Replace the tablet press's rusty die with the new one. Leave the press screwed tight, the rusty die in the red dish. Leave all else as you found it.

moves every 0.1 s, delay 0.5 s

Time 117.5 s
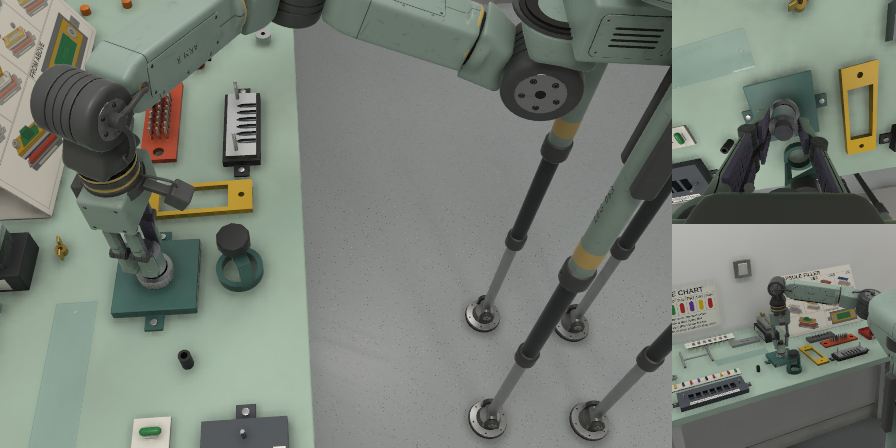C555 R443671359500600500517500599034e490626435

R499499500
hold
hold
hold
hold
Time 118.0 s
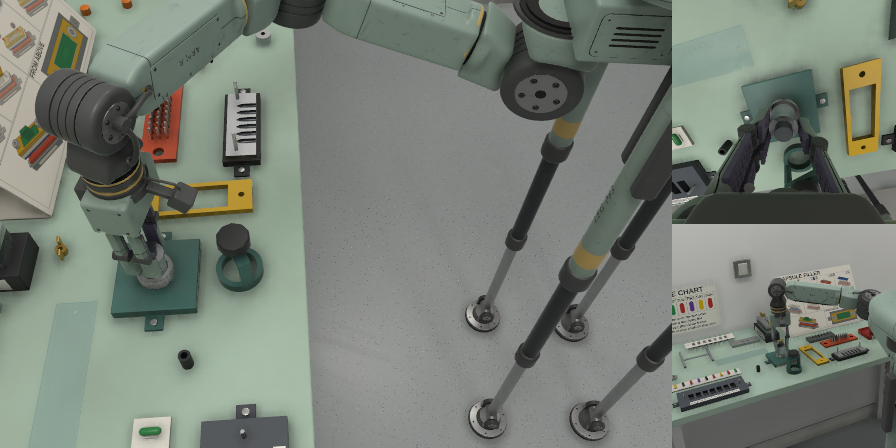C555 R444672359500600500517500599035e490627435

hold
R500496500
R500494500
R500494500
R500496500
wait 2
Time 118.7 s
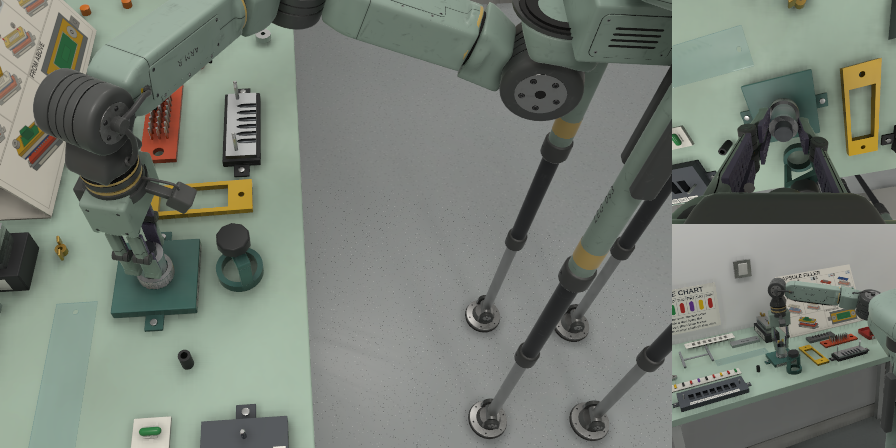C555 R444672359500600500517500599035e490626435

hold
hold
hold
hold
hold
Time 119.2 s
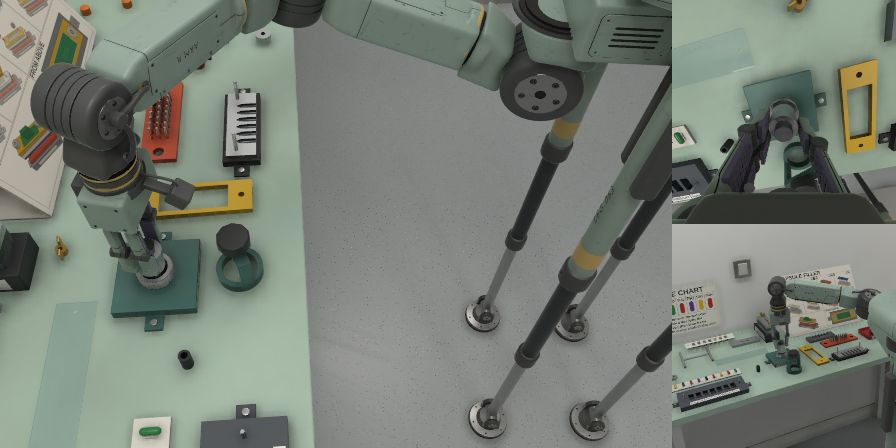C555 R443670359500600500517500599034e490626435

R500500500
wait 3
R500499501500500497500
R499499501499500495500
R499499500499500494500
R499498500499500496500
hold
R501499500500500499500
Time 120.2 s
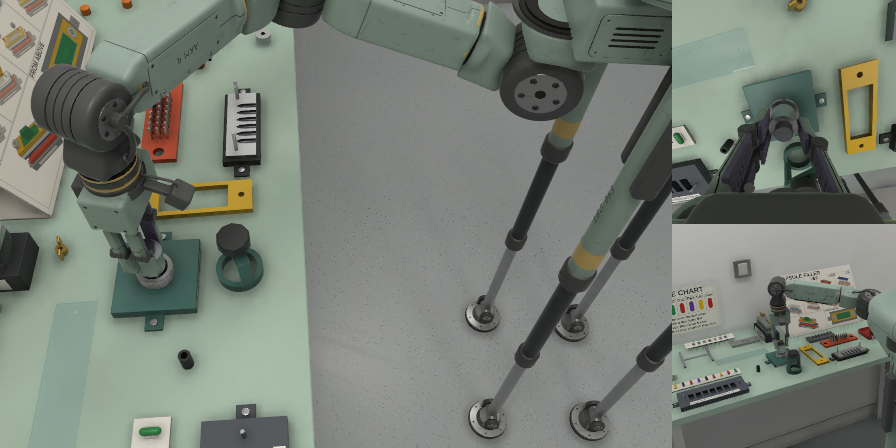C555 R443670359501600500517500599034e490626434

hold
R500499500
hold
hold
hold
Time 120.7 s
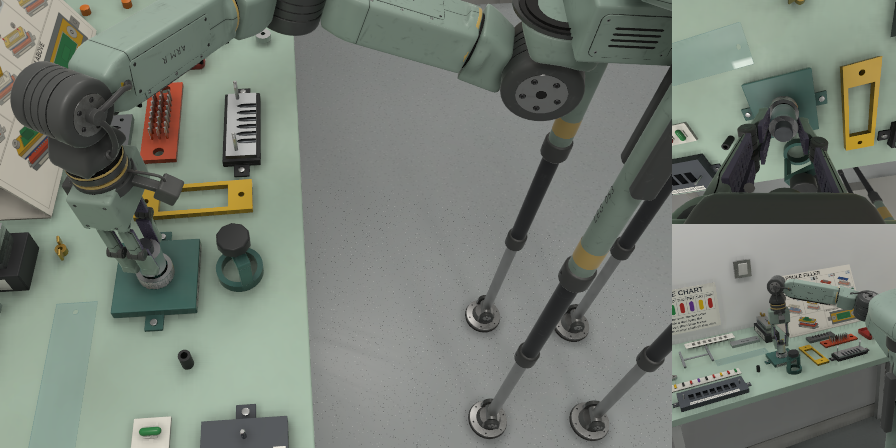C555 R443670359508600499517500599034e490627432

R500499500
R500500500
R500501500
R500502500
R500502500
R500503500
R500504500
R500505500
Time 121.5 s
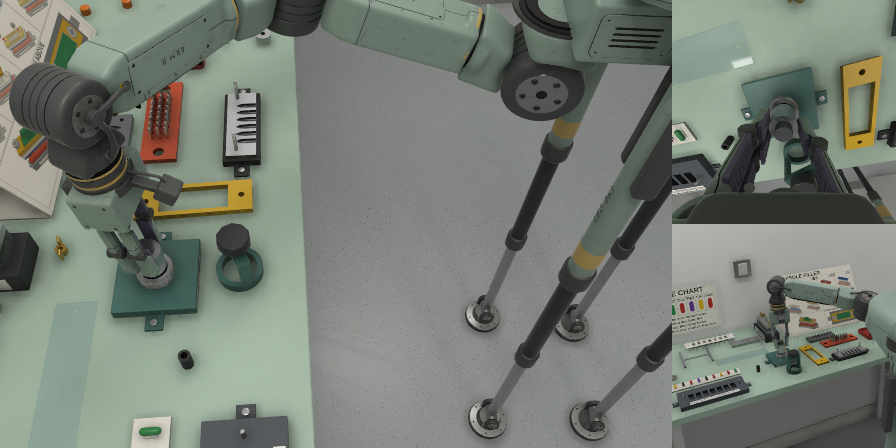C555 R443671359508600499517500599034e489627432

R500505500
R500505500
R500505500
R500505500
R500503500
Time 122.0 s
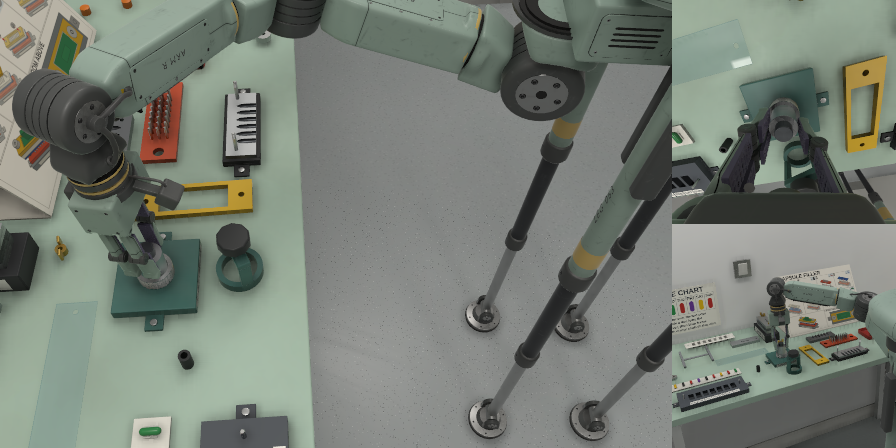C555 R443673359508600499517500599035e489629433

R500501500
hold
hold
R500500500500500500514
hold
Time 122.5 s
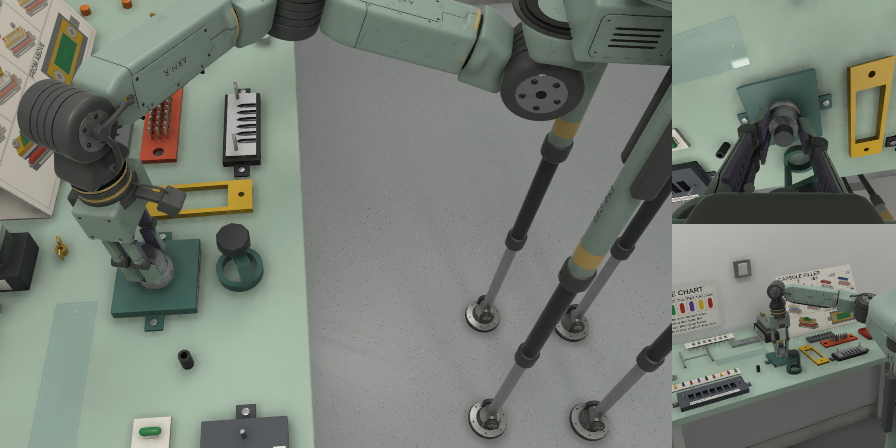C555 R443676359508600499517500599034e489630433

hold
hold
hold
hold
R500497500
R500492500
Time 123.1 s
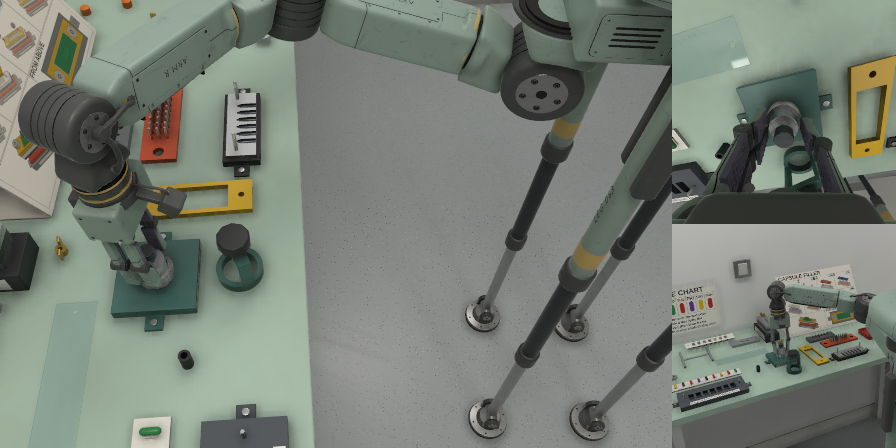C555 R443676359508600499517500599049e489630433

R501485500500498500500
R501479500500495500500
R507474501500484501509
R520469503500468502500
R534471504499455503500
R544480505499452503500
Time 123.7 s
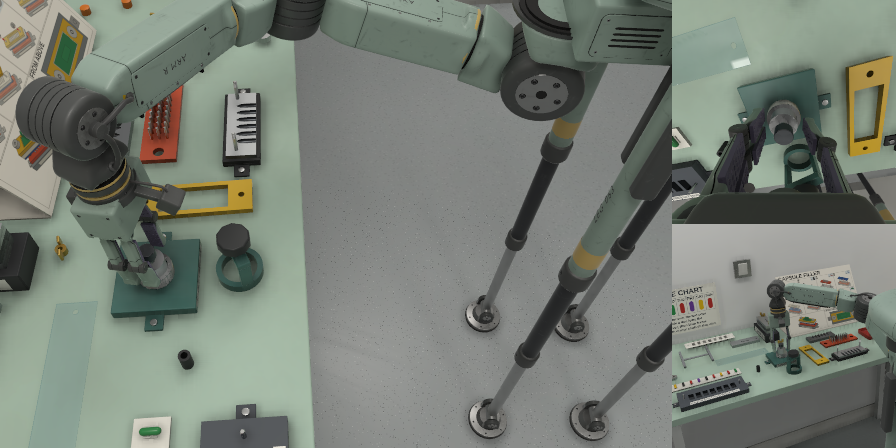C555 R443672359508600499515500599049e489629433

R547490506499453503500
R545497506499457502500
R536503504499465501500
R522508502499475500500
R510509501499486500500
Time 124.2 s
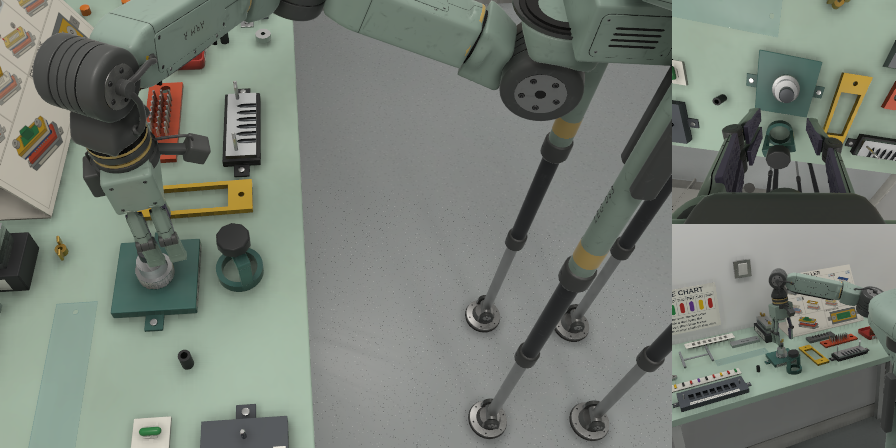C555 R458659361503600501453500588058e492623438

R503506501
R501502500500499499500
hold
hold
hold
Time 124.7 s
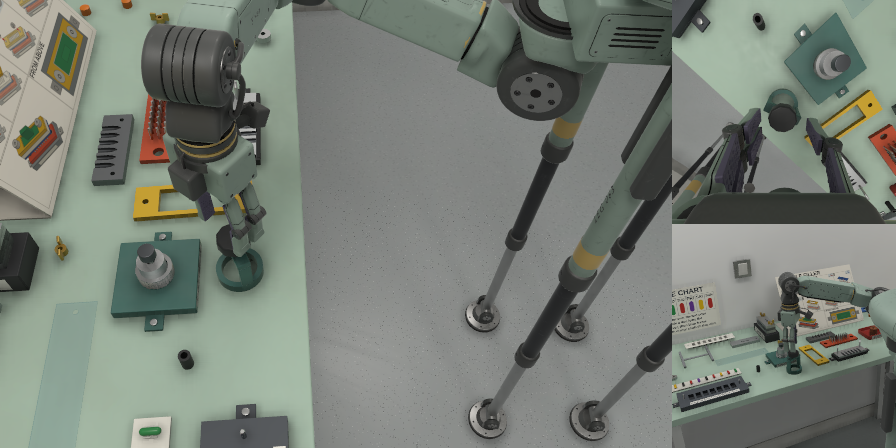C555 R471661362499600500418499558058e493626446

R500508500
R500516500
R500518501
R500513500
R500507500
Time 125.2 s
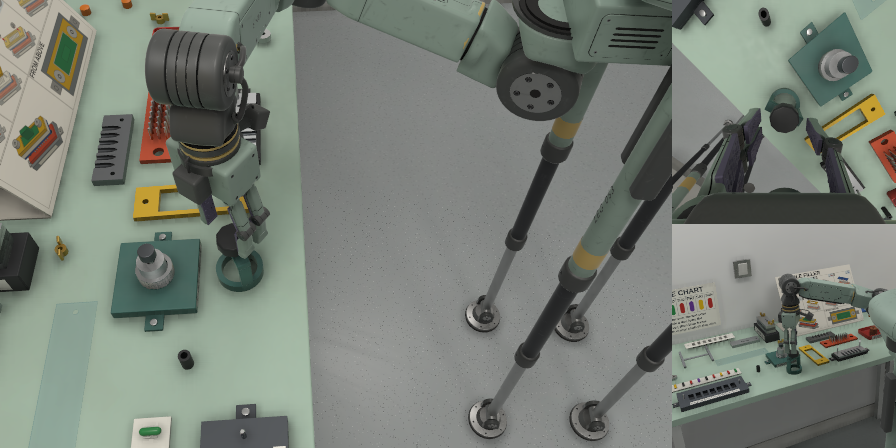C555 R471661362500600500418500557058e493626446

hold
hold
R500499500500500500460
R500500500500500500460
R500500500500500500460
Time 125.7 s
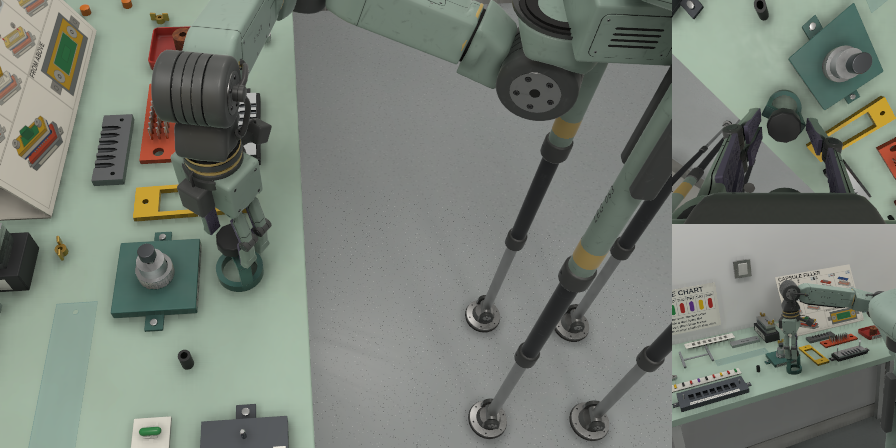C555 R471668362500600500418500557058e492630447

R500500500500500500460
R500500500500500500460
R500500500500500500490
R500500500500500500490
R500500500500500500490
hold
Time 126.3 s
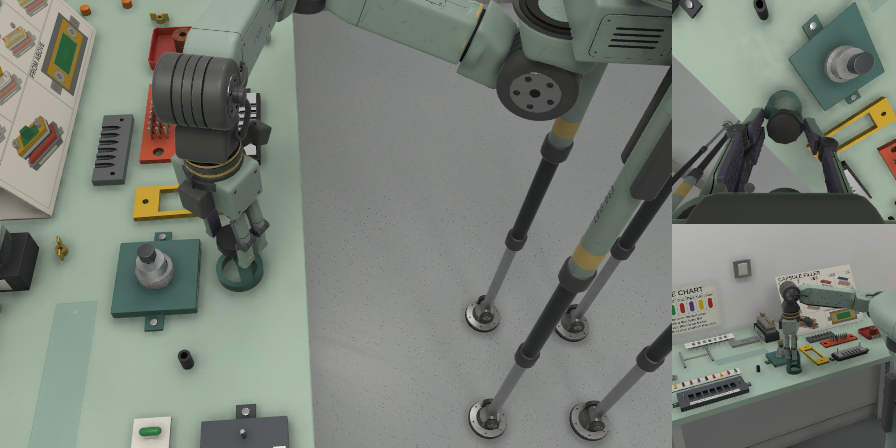C555 R471668362500600500418500557044e492630447

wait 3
R499487500500502500500
R497474499500505500500
R491461498500508501500
R483456498500510501500
R473459497500511500500
R464464496500511500500
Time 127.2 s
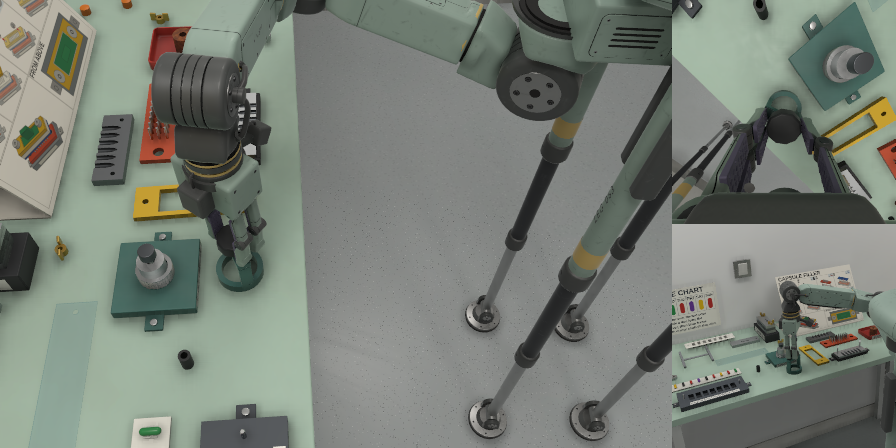C555 R471668362500600500418500557043e492629447

R457473495500511501500
R456482495500511501500
R463501496500510501500
R472519497500509501500
R485532498500508501500
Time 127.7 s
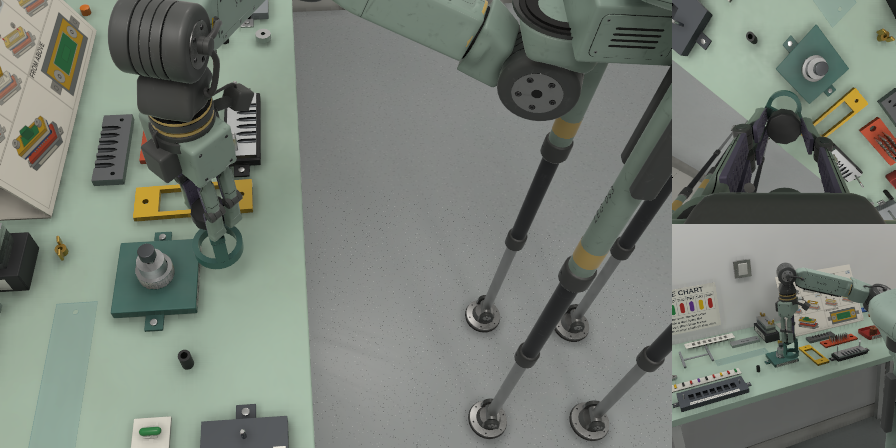C555 R460647361501600500429501571043e493619438

R494533499500508501500
R500527500
R500518501
R500510500
R500504500
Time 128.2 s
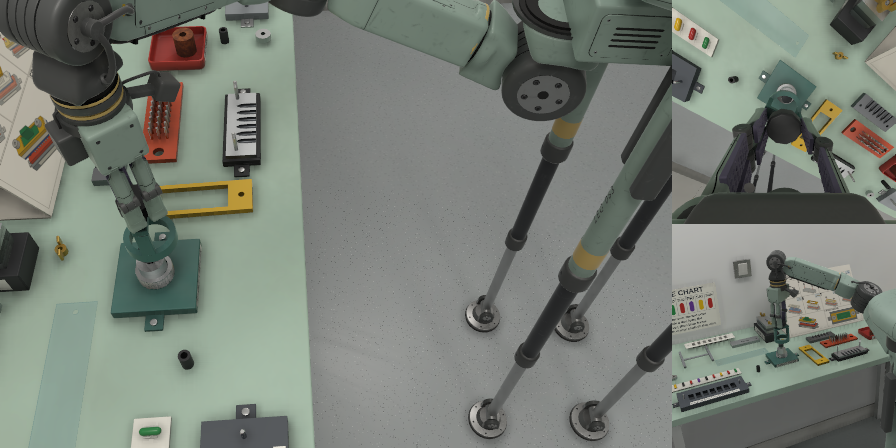C555 R444648359500600500441500581043e492619429

hold
hold
hold
hold
R500500500
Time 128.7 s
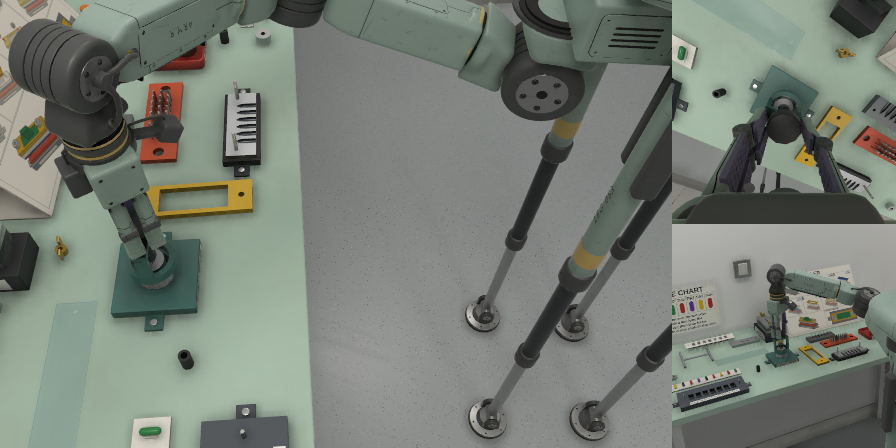C555 R443658359500600500446500584043e490624431

R500501500
R500502500
R500502500
R500503500
R500504500
R500504500
R500503500
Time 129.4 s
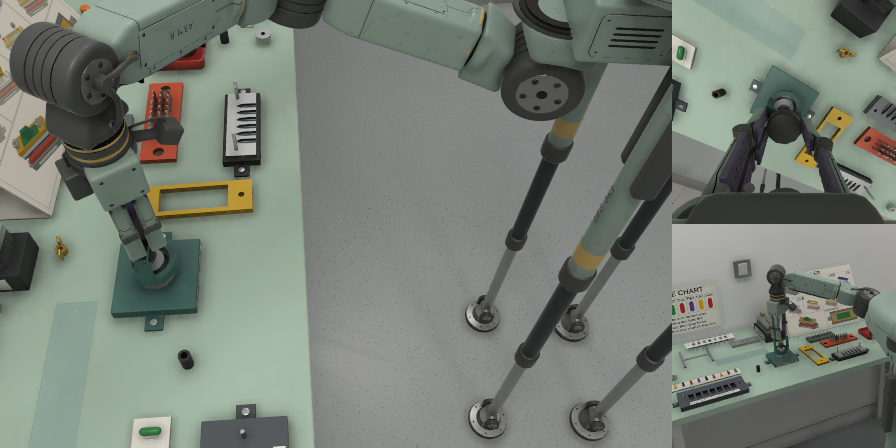C555 R443659359500600500446500584043e490624432

hold
hold
R500500500500523500500
R500500500500547500500
R500500500500557500500
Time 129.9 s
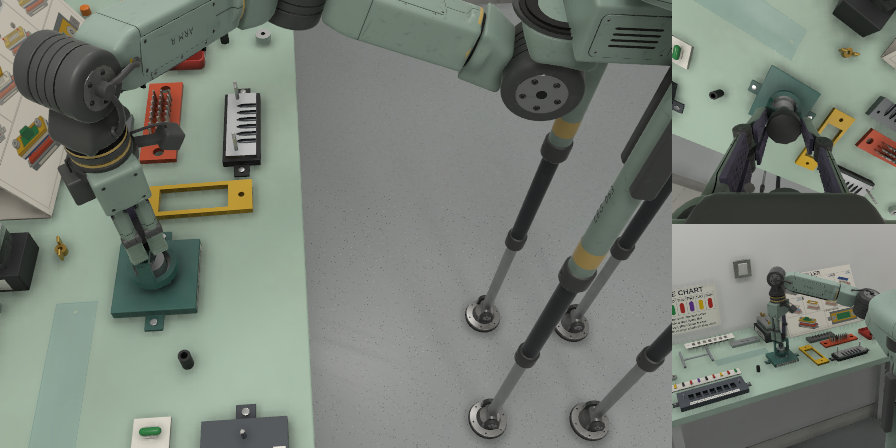C555 R443661359500600500446500584043e490625432

R500500500500558500500
R500500500500559500500
R500500500500560500500
R500500500500559500500
R500500500500558500500
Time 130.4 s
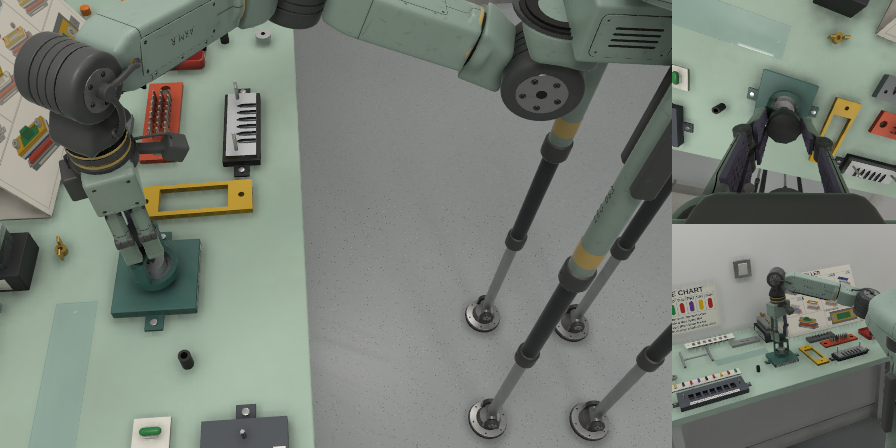C555 R443661359500600500485500599042e491623432

R500501500500559501500
R500501500500560501500
R500501500500558500500
R500501500500559500500
R500501500500559501500
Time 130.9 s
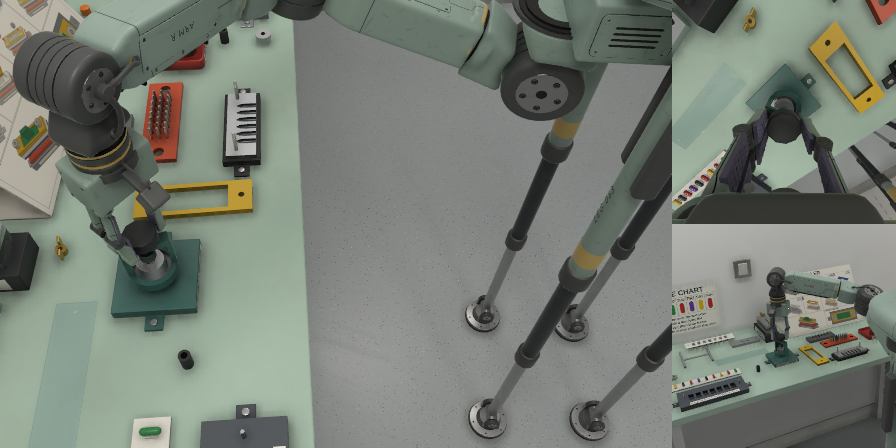C555 R443661359500600500577500564042e492620432

R500501500501559501500
R500501500501558500500e501498499
R499501500501558500500
R499501500500559501500e501498501
R500501500501558501500e499502500
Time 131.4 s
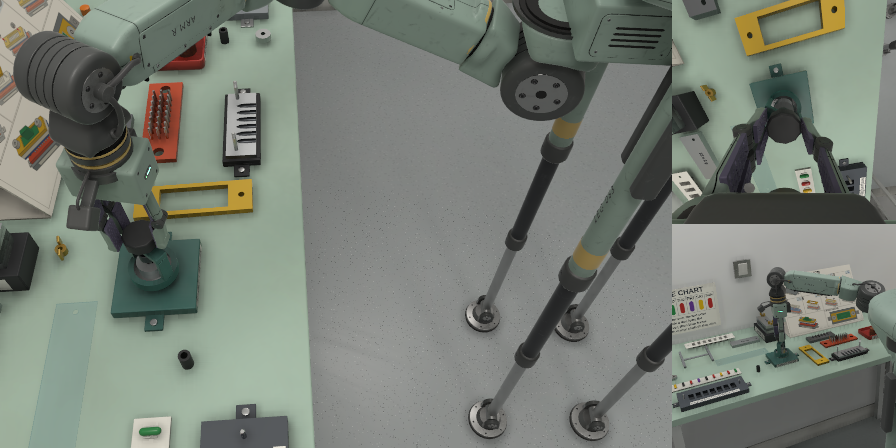C555 R443661359500600500589500454042e494615433

R499501500501558501500
R499501500501560500500
R499501500501560500500e500501500
R499501500501560500500
R500501500501558500500e499503500
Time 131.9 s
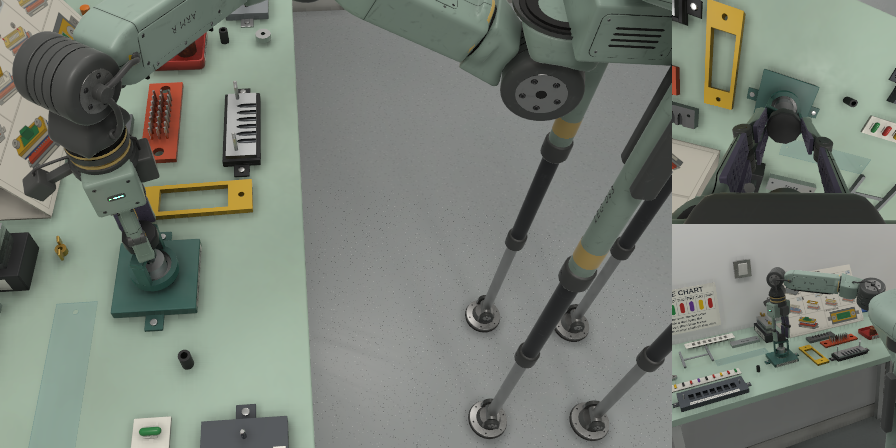C555 R443661359500600499516499401042e494614433

R500501500501559500500e499503499
R500501501500558500500
R500501501500555500500
R500501501500536500500
R500501500500514500500
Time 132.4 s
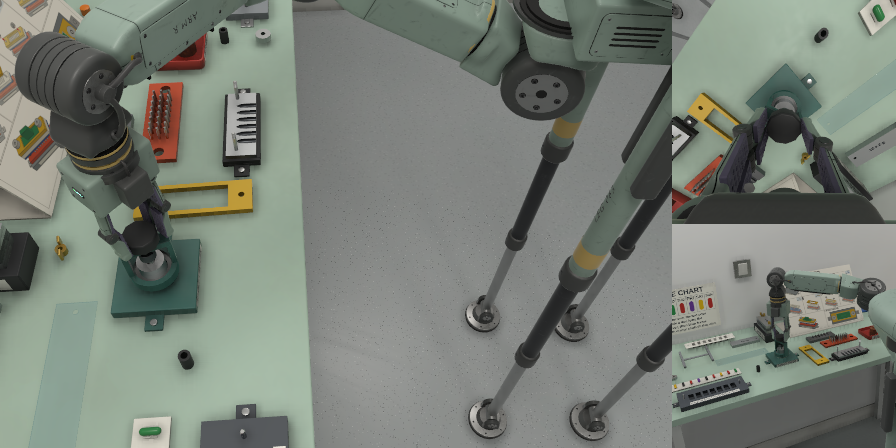C555 R443662359500600500416500446042e494614432

hold
hold
R500499500500500500500
hold
hold
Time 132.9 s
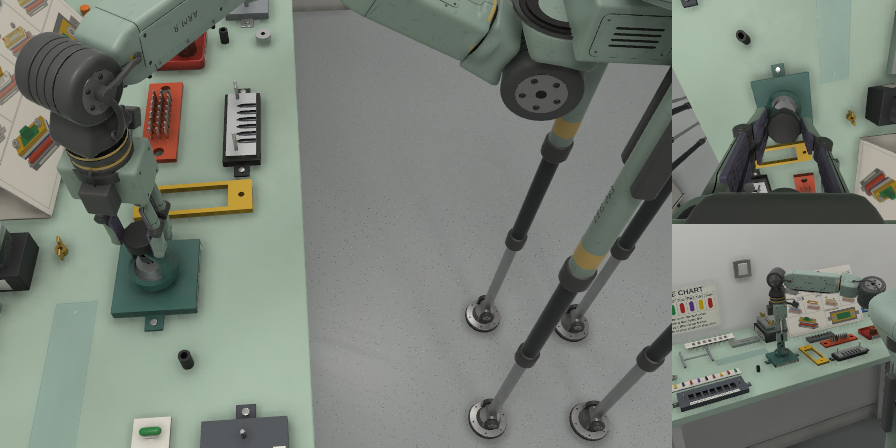C555 R443662359500600500401500515042e495612432

hold
R500500500500475500514
R500501501500450500500
R500501501500437500500
R500501500500437500500
R500500500501437500500
R500500500500437500500
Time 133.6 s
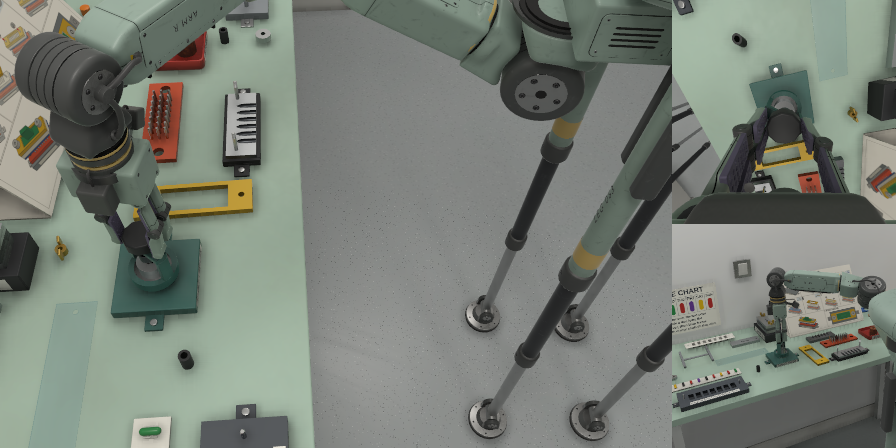C555 R443662359500600500400500505043e495613432

R500500500500436500500
R500501500500438500500
R500500499500437500500
R500500500500438500500
R500500500500437500500
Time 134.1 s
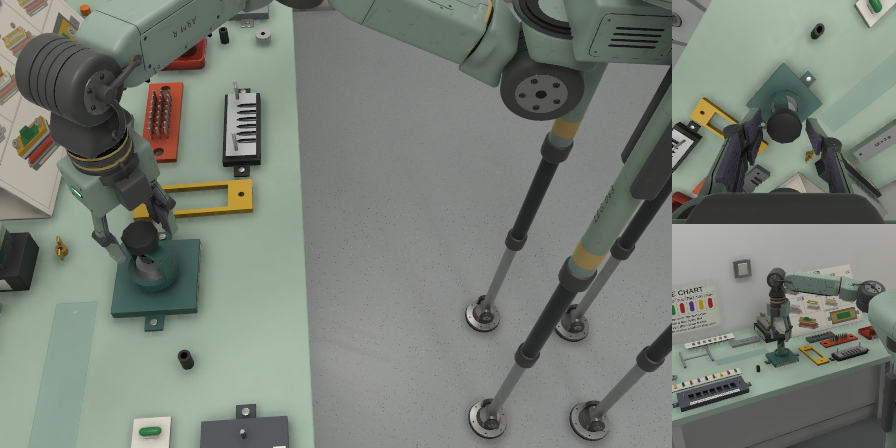C555 R443662359500600500451500413057e493618433

R500500500500438500500
R500500500500438500500
R500500500500437500500
R501500500501438500500
R501500500501438500500e500499498
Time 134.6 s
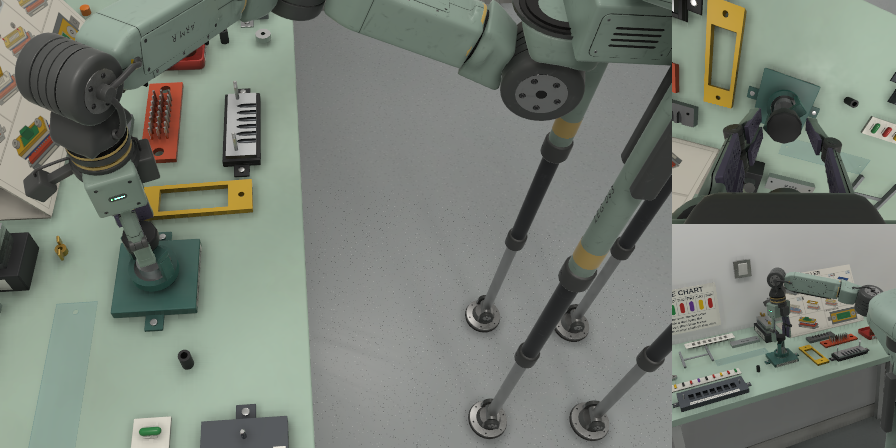C555 R443662359500600500565500424057e491622433

R500500499500438499500
R500499500500439499500
R500500500500437500500
R500500500500437500460e500500501
R500500500500438500460e502492501
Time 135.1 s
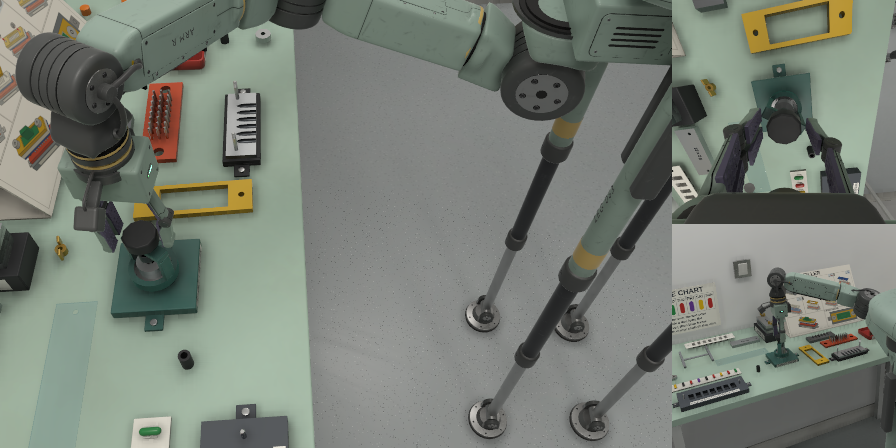C555 R443662359500600500599500515057e490625432

R500500500500446500460
R500500500500487500460
R500500500500533500460
R500500500500558500490
R500500500500564500490
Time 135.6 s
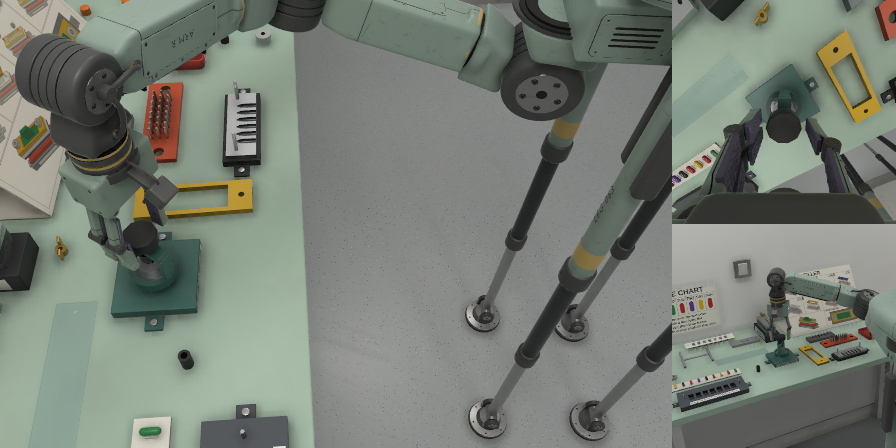C555 R443662359500600500532500595051e490625432

R500500501500563500490
R500500501500564500500
R500500501500563500500
R500500501501563500500e502495500
R500500501501564500500
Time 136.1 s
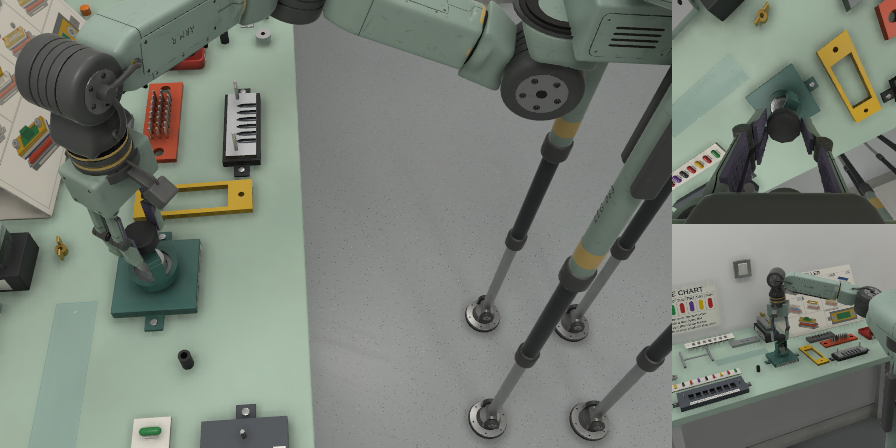C555 R443662359500600500569500573042e491622433

R500500501501563500500
R500500501500563500500
R501500501501564500500
R501500501501564500500
R501500501501564500500
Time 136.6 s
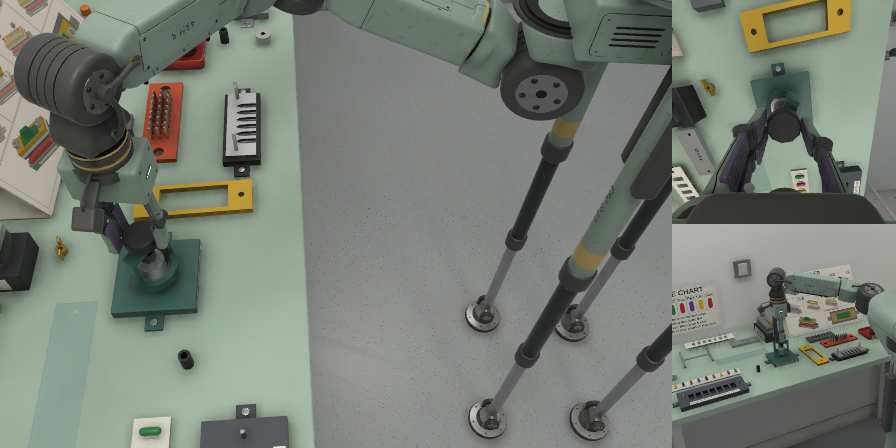C555 R443662359500600500595500469042e492619433

R501500501501564500500e502496499
R501500501501563500500e498505500
R501500500501562500500
R501500500501562500500e501498499
R501500500501562500500e500501499
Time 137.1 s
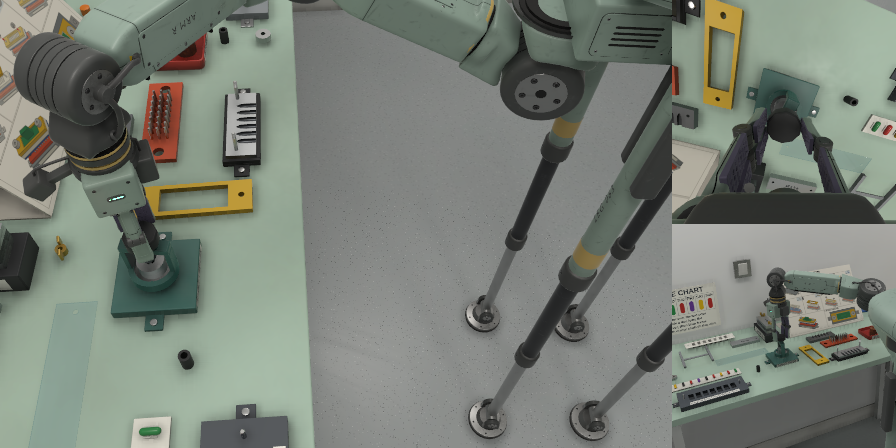C555 R443662359500600499513499401042e494613433

R501500500500564500500
R501500500500563500500
R501500500500560500500
R500500500500539500500
R500500500500515500500
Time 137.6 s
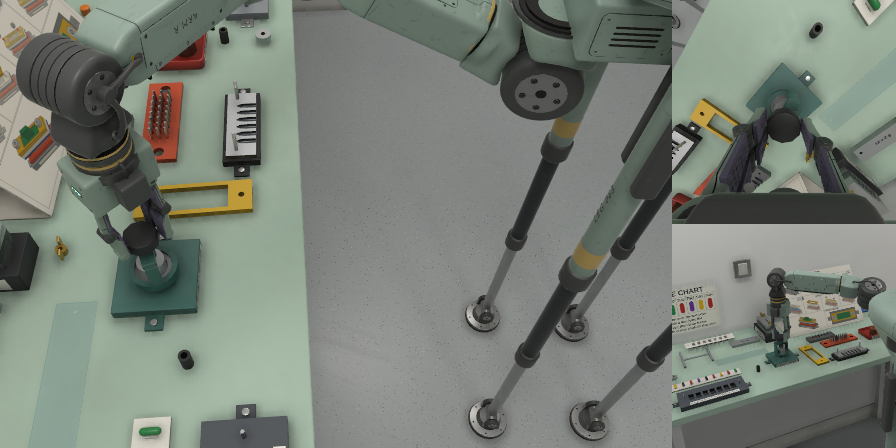C555 R443662359499600500417500445042e494614433

hold
hold
R500500500500475500513
R500500500500450500500
R500500500500437499500
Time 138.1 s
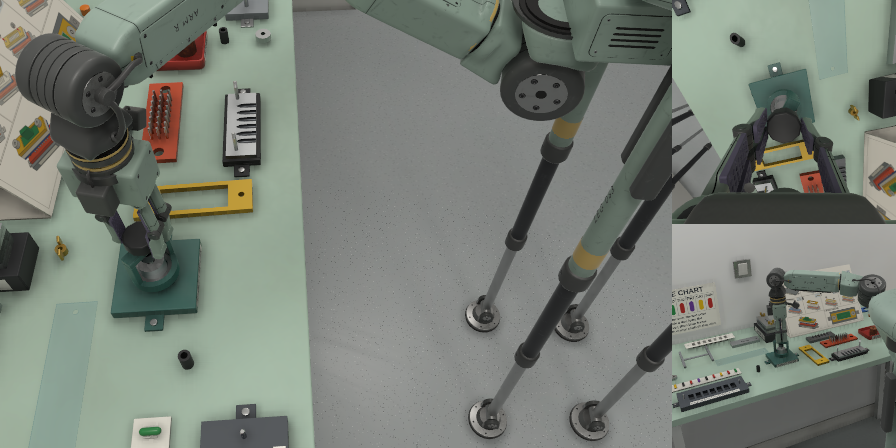C555 R443662359500600500402500521042e496610432

R500500500500438499500
R500501500500437500500
R500500500500437500500
R500500500500438500500
R500500500500436500500
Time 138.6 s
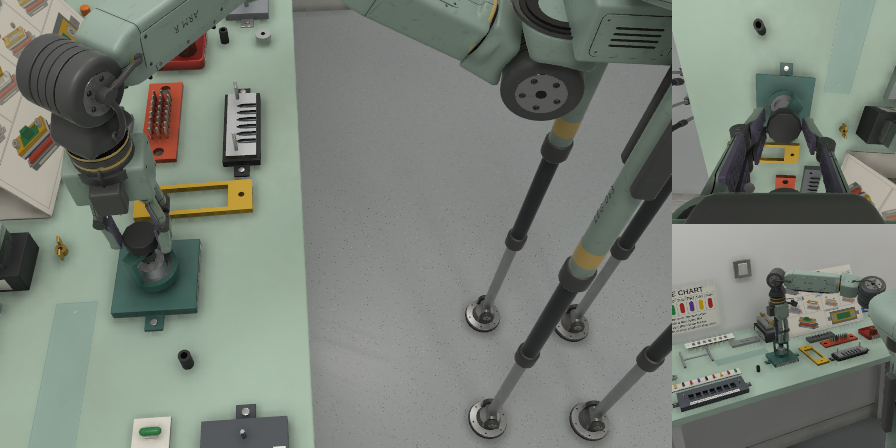C555 R443662359500600500406500466054e495613432

R500501500500437500500
R500500500500437500500
R500500500500436499500
R500500500500437499500
R500500500500437500500
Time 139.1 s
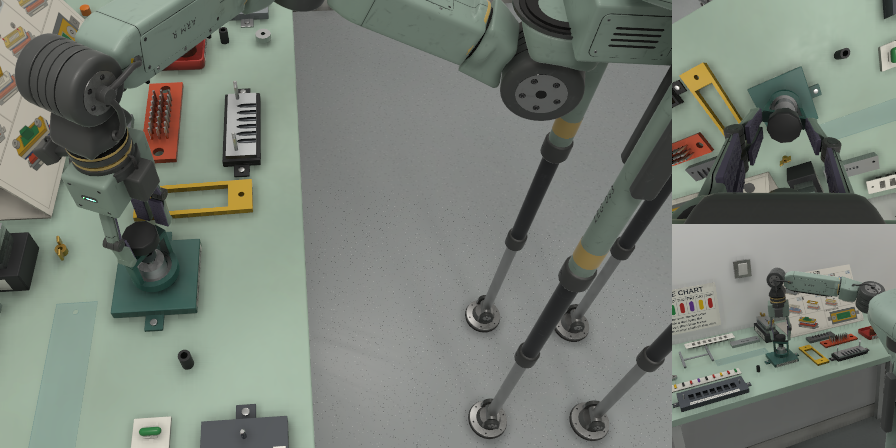C555 R443662359500600500489500401056e492619433

R500500500500437500500
R500500500500437500500
R500500499500436500500
R500500500500436500500e500499500
R500500500500438500500
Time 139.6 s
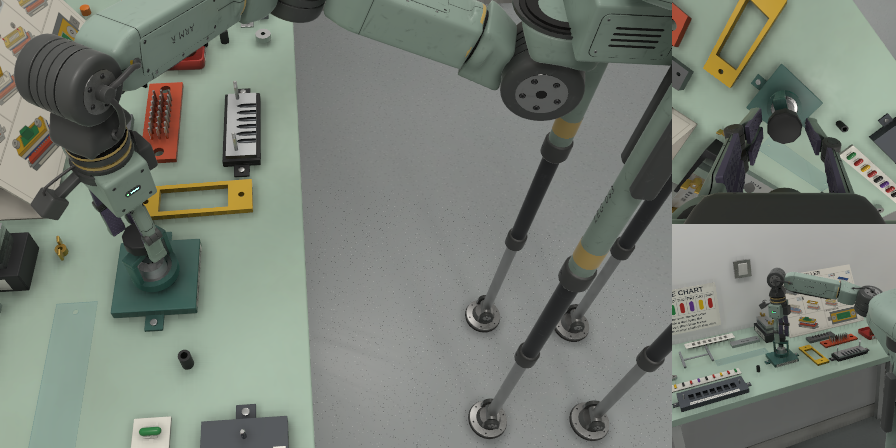C555 R443662359500600500590500457056e491623433

R500500500500438500500
R501501500500436499460
R500500500501437500460e501497499
R500499500500446500460e502493500
R500499500500487500460
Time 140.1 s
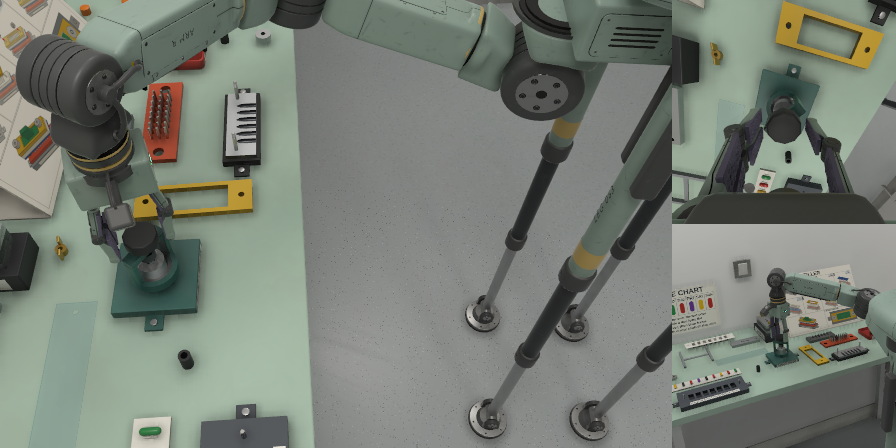C555 R443662359500600500585500553056e490624433

R500501500500531500460
R500501500500557500490
R500501500500563500490
R500501500500564500490
R500501500500564500500
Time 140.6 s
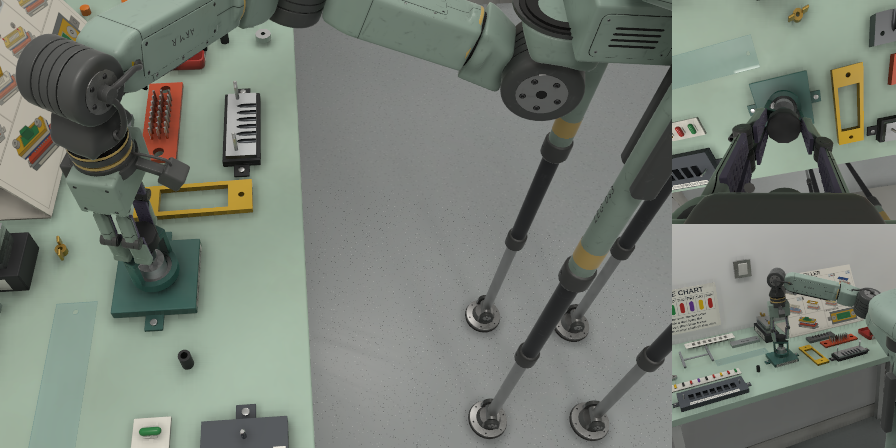C555 R443662359500600500516500599043e491624433

R500501500500564500500
R500501500500564500500e502495500
R500501500500564500500
R500501500500564500500
R500501500501564500500
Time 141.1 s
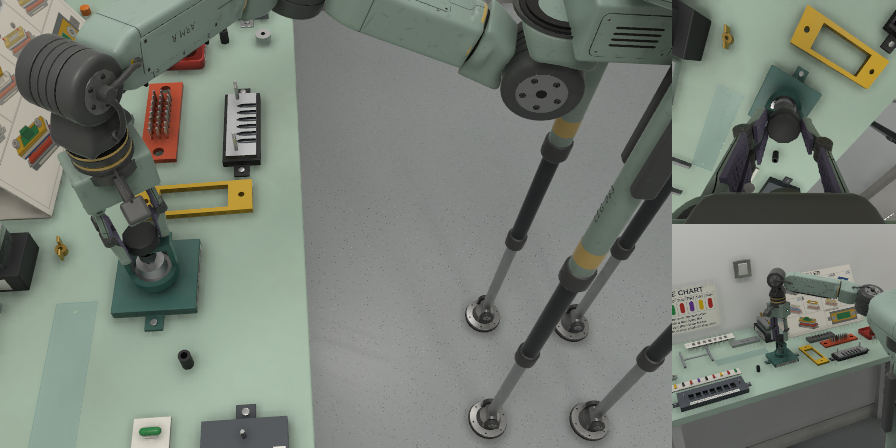C555 R443662359500600500594500535042e492620433

R500501500501564500500
R500501500501564500500
R500501500500564501500e502494500
R500501500501562501500e499502501
R500501501501563500500e498503499
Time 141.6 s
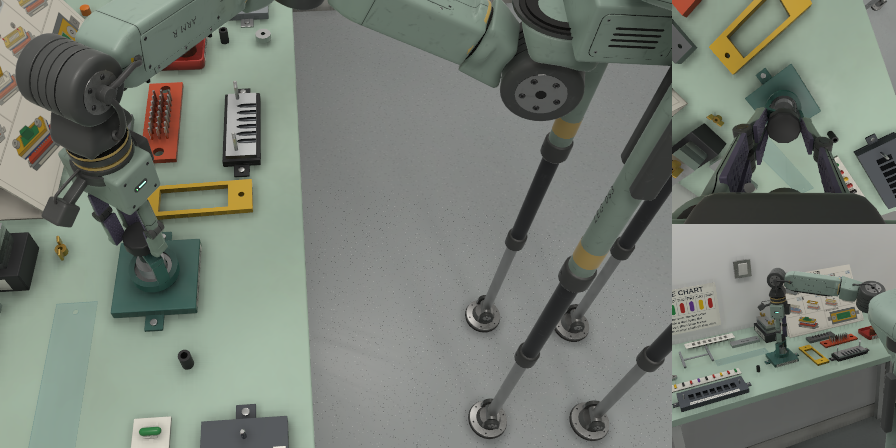C555 R443662359500600500564500423042e493616433

R500501501500564500500
R500501501500564500500e499502500
R500501500500564500500
R500501500500563500500
R500501500500563500500
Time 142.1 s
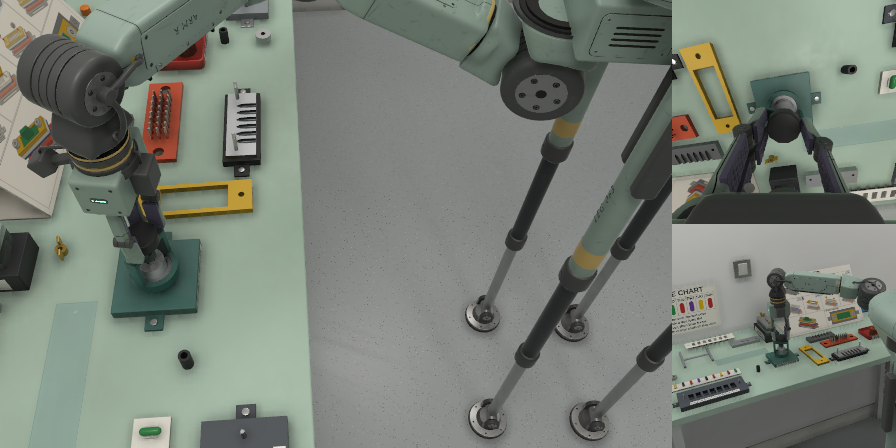C555 R443662359500600500468500405042e494614433

R500501501500560500500
R500501501500539500500
R500501500500515500500
hold
hold
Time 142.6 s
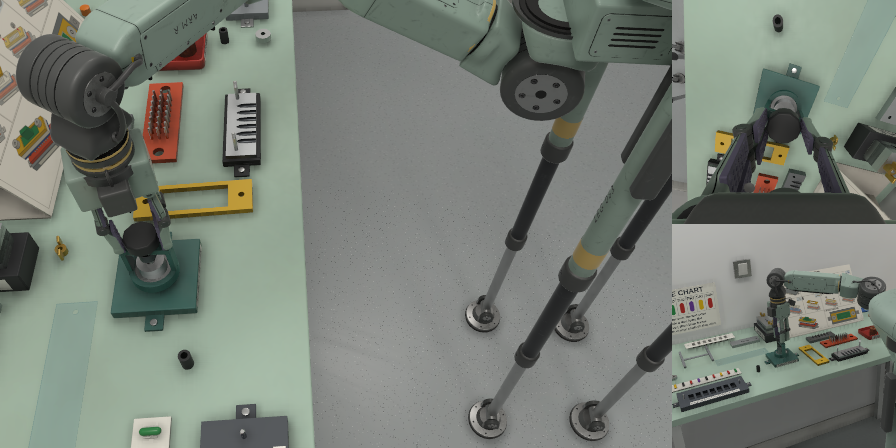C555 R443662359500600500401500487042e495612432

R500500500500477500514
R500500501500454500500
R500500500500442500500
R500500500500441500500
R500500500500442500500
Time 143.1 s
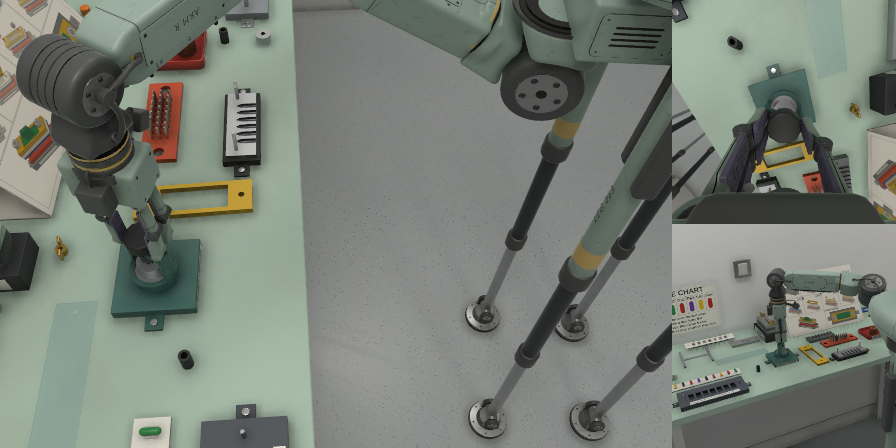C555 R443662359500600500402500520042e496610432

R500501500500441500500
R500500500500442500500
R500500500500441500500
R500500500500442500500
R500500500500442500500
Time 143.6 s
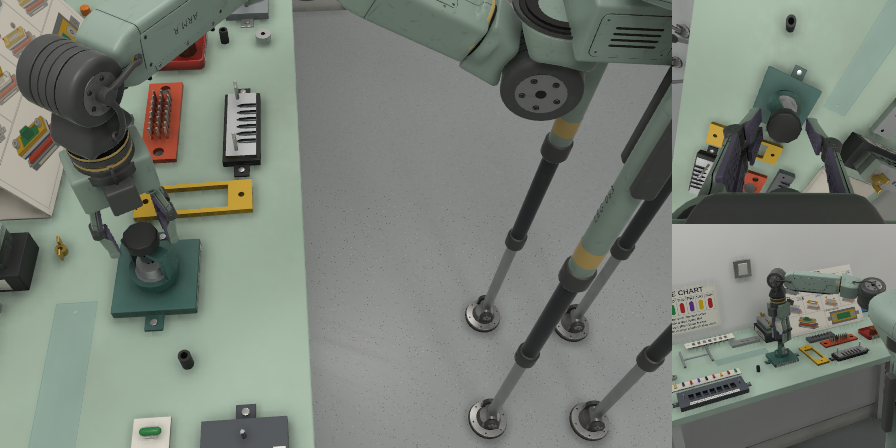C555 R443662359500600500424500435056e494615433

R500500499500442500500
R500500500500442500500
R500500500500441500500
R500500500500442500500
R501500500500443500500
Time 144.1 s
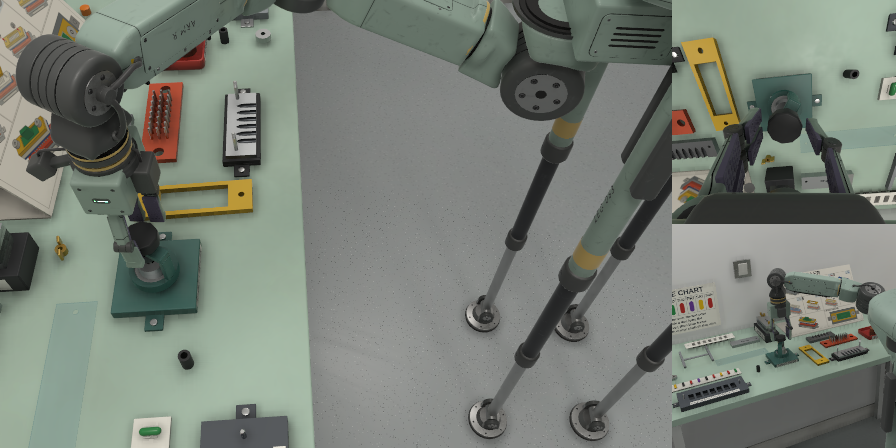C555 R443662359500600500527500404056e492620433

R500500500500442500500
R500500500500442500500
R500500500500442500500
R500501500500442500500e500498499
R500501500500441500460
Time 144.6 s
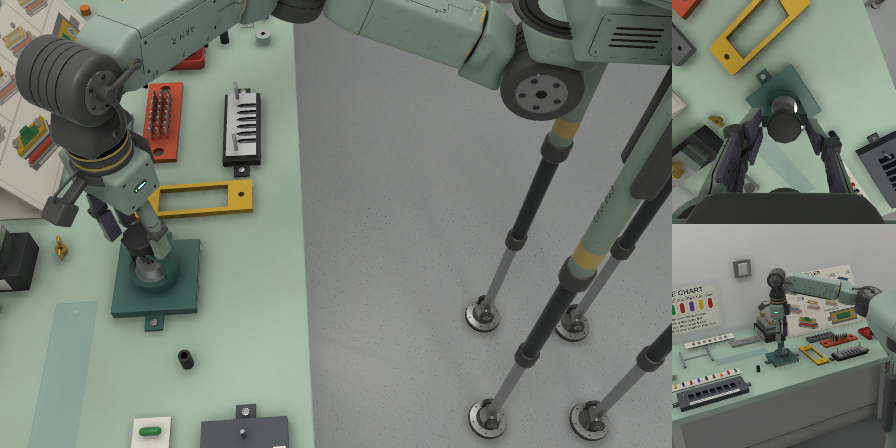C555 R443662359500600500597500474056e491623433

R500499500500441500460
R500500500500450500460
R500500500500488500460
R500500500500531500460
R500500500501555500490
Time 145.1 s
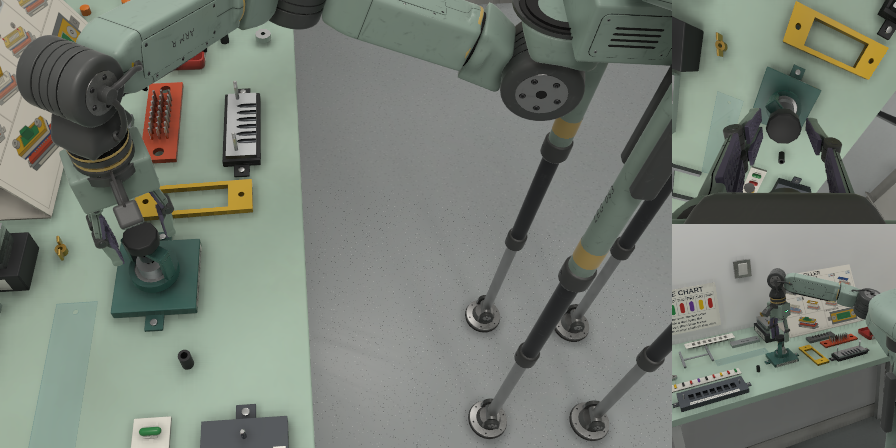C555 R443662359500600500578500562056e490625433

R500500500501559500490
R500500500500561500490
R500500500500561500500
R500500500500561500500
R500500500500560500500
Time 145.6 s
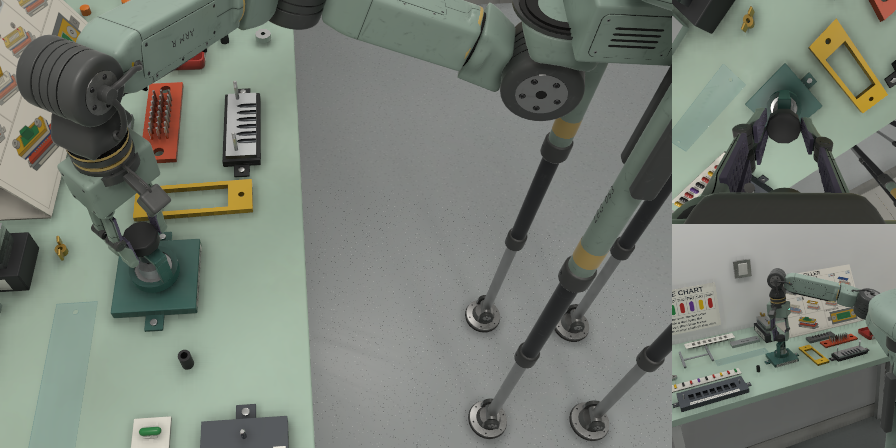C555 R443662359500600500578500562042e490624433

R500500500500560500500
R500500500500560500500
R500500500501559500500
R500500500501560500500
R500500500501560500500
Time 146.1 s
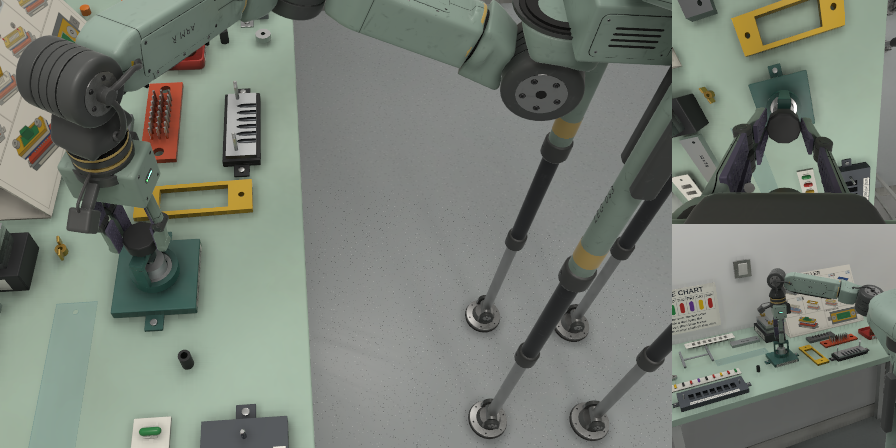C555 R443663359500600500592500462042e492620433

R500500500501559501500
R500500501501560501500e502494500
R500500501501560500500e500500500
R500500501500560500500
R500500500500560500500e499503499
